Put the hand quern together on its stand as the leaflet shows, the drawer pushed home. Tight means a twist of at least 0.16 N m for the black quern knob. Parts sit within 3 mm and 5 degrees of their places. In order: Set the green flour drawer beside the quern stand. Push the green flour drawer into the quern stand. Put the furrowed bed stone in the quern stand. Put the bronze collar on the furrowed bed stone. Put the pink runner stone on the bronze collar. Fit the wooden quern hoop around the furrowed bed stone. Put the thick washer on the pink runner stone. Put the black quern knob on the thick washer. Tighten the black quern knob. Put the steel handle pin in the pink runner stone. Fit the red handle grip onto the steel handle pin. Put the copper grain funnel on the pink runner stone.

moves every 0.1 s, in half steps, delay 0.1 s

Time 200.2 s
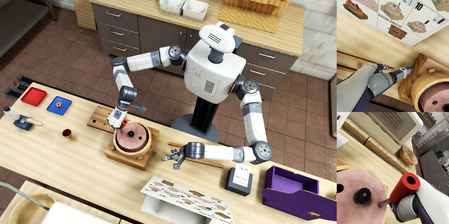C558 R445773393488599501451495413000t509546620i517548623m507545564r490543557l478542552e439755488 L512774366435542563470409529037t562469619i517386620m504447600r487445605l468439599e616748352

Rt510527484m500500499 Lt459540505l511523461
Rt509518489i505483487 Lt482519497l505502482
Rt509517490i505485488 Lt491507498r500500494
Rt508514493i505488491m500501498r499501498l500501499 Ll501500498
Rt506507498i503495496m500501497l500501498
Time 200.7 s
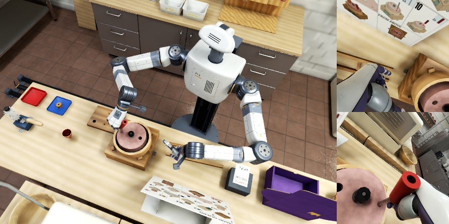C558 R444773394487599502451495413000t509554616i520538617m507545563r490543556l478542551e439755488 L512774366435542563469409529071t517512623i515395624m506457574r490460567l479461560e616748352

Rt505499502i502502500r500501498
Rt504492505i501508504m500501498r500501498l500501498
Rt503485507i500514506m500500498
Rt502485506m500499502r500500501l501499501
Rm500498505r500499504l501498504
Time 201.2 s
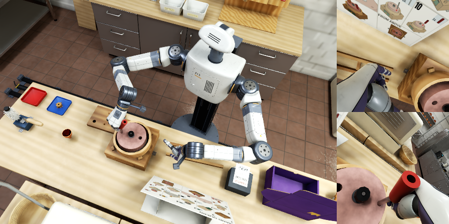C558 R444773394487599502451495413000t509543622i520548621m507546561r490544554l478543549e439755488 L512774366435542563470409529071t515512623i515395624m506457574r490460567l479461560e616748352

Rt503491503i500509503m500498506r500498505l501498505
Rt502500500i501500500m500499505r500498504l501498504 Lt500497501i500506502
Rt503518492i502482491r500499503 L494496503494500506500t500489501i500517501
Rt505532482i505470482m500500501r500500501 L483488508484502513500t500489501i500515501
Rt506531482i508471482m500501497r500501498l500501498 L466478517470504524500t499488500i500511500
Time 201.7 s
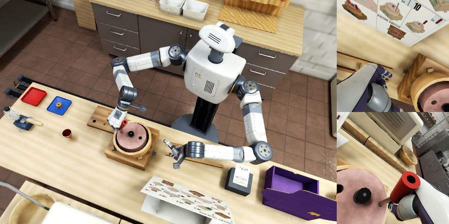C558 R445773393488599501451495413000t510543621i517549621m507544567r490542560l479540554e439755488 L510773367433543561473410534054t516502625i515410626m506457574r490460567l479461560e616748352

Rt506521489i507481489m500500497 L452470525459506535500t499489500i500511500
Rt506503499i502496498m500500497r500501497 L442466529449506542500t500488500i500512500
Rt504494504i502507504m500500497r500501498l500501498 L436462532443508548500t500488500i500510500
Rt503487506i501514507r500501498 L432458534442508549500t500489500
Rt503485507i501519508m500499503r500499502l501499502 L431460532442508549500t501492500i501510499m500500499r500500499
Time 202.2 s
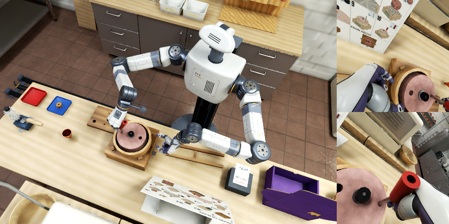C558 R444773394487599502451495413000t509550619i520542619m507545562r490543556l478542551e439755488 L494764374421540547506430571030t515485625i515423626m506457574r490460567l479461560e612748352

Rt502488506i500515507m499498512r500497510l501497509 L429460534440508551500t500501500i500501500m501500500e462516504
L431462532440506551500t501494499i501507499e456526507
Rt501502501i499506501m500500507 L431462532440506551500t500499500i500497500m500500501e446542514
Rt503512495i501490495m500501501r500500501l500500501 L429462534442508549500e445566521
Rt502503500i498499500m500501501r500500501 L431470529452506542500i499496500e442578529
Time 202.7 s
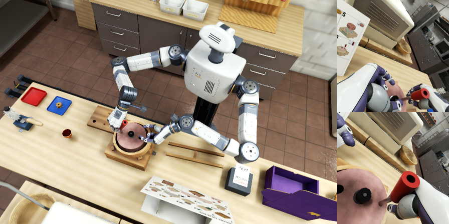C558 R445773393488599501451495413000t512544623i521555624m506543574r490540566l479539559e439755488 L474752383410523536534489593025t515481624i516426625m506457575r490460566l479461560e600756355

L435482525464504532500
Rt502507497i499495497m500500499r500500499 L443494519479500521500
Rt504525488i503478488m500500497r500500497l501501498 L456502515
Rt506536477i506468478 L476504507
Rt506528483i506475485m500500497r500500497l501501497 L490504501500500500500
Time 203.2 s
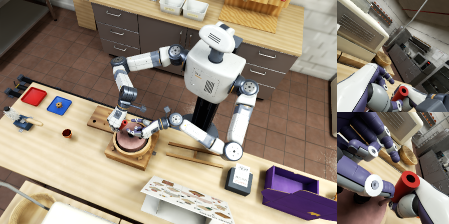C558 R445773393488599501451495413000t509547621i517552623m506544572r490540564l479540558e439755488 L463751387407517534535505594025t515482625i515425625m506457575r490460566l479461560e588766361

Rt507519490i505483491m500500497r500500497 L500500497
Rt506503499i502502502m500500497r500500497l500500498
Rt505495503i501510506m500500497r500500497l500500498
Rt504489505i500515507m500500497r500500497l500500498
Rt503490504i500513505m500500497l500501498
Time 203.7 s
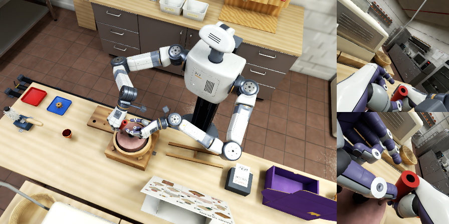C558 R444773394487599502451495413000t509552619i520547621m506545568r490540560l479540554e439755488 L462751387408517534535505593025t515482625i515425625m506457575r490460566l479461560e588766361

Rr500501499 L504500496
Rm500499499r499502500
Rt502501500i500498500m500499501r499501501l500500501
Rt503518492i502482492
Rt506531482i505469482m500499500
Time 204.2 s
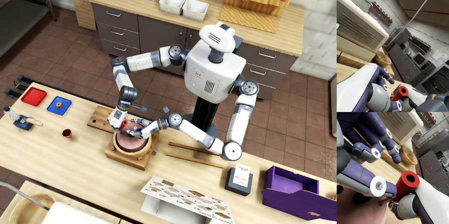C558 R445773393488599501451495413000t512548621i522555625m506544567r490541559l478541554e439755488 L463751387407517534535505593025t515482625i515425625m506457575r490460566l479461560e588766361

Rt506531481i503469480m500500498r500501498l500500499
Rt504514492i500480488m500500497l500501498
Rt505507497i501493497m501501497r500501497
Rt505500500i503501502r500501497l500501498
Rt504493503i502508505m500501497l500501498
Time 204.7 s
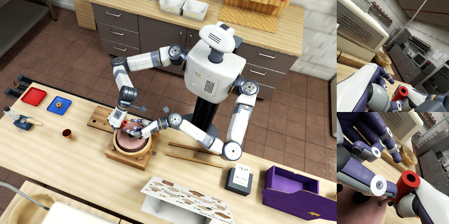C558 R444773394487599502451495413000t509556617i519545620m506547565r490542556l478542552e439755488 L463751387408517534535505593025t515482625i515425625m506457575r490460566l479461560e588766361

Rt503488504i501512506r500501498l500501498
Rm500498499r500500501l501499500
Rm500497502r500499503l501498502
Rm500498504r500499504l501498503 L494502503
Rt502510497i501490496m500499504r500499503l501499503 L482504507e483498506
